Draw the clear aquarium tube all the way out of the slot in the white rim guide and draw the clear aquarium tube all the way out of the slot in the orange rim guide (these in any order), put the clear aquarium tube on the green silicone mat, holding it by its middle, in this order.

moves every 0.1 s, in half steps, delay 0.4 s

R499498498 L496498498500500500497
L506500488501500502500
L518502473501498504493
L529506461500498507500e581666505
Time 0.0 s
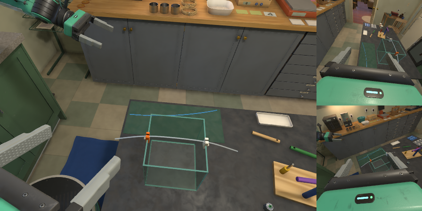C551 R474562282540540582591496458110e452607174 L457594407592535481481496402110e320569452

L537508448500498510500e609664493
L545508438501498512493e628622485
L553510425502498513500e646590475
L560514415503498515494e656576463
L564518413503498515500e655560450
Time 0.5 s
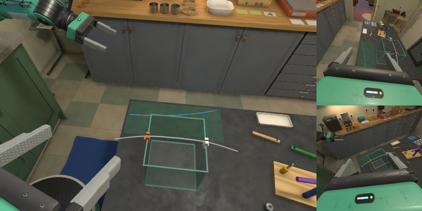C551 R474562283540540582591496458110e452607174 L463596399590540482482495402101e336598453

L562520414503498515493e645544442
L559524416501498516500
R494498499 L560526415501498516492
L560528418503498515500
L560530418503498515492
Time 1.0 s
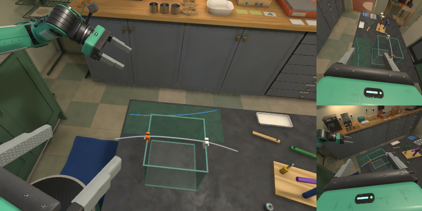C551 R474562282540540582591496458110e452606174 L480600377584553484484496401081e375617442

L561534419502498513500
L559534420502498513492e580508423
L559538420500498514500e577506418
L559538423500498514493e569500421
L555540428502498513500e560498425
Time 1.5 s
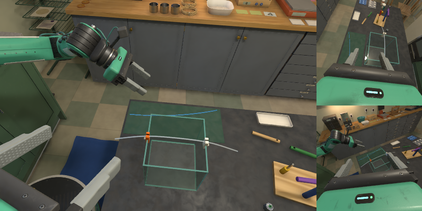C551 R474562282540540582591496458110e452606174 L497609355575565487486496401065e404619424

L550536434502498511497e551496429
L536528451501498509500
L525518469
L511510488499500503500
L502504496
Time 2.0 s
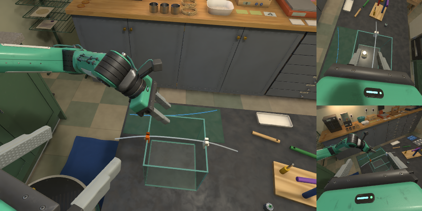C551 R474562282540540582591496458110e452606174 L514619334566574490489496401047e422619403

hold
hold
hold
hold
hold
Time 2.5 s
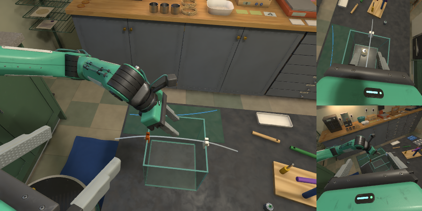C551 R474562282540540582591496458110e452606174 L518622329564577490489496401047e425619398

L495496503
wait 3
L501514502500500500493
L504530499500500500483
L506540498
L508542497499500498496
